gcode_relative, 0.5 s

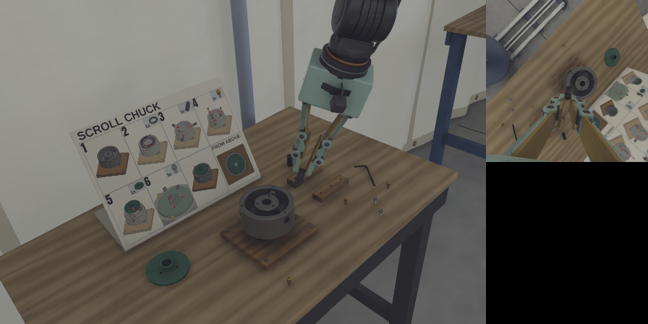R 324 -542 1051, 12 -28 -95, 55 -78 30, 14. Camera 922 -4 1597, -52 -65 -56, -75 66 -8

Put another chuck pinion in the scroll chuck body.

G91 G1 X-18.3 Y-50.8 Z-9.9 A13.6 B-14.0 C-4.4 S9.1
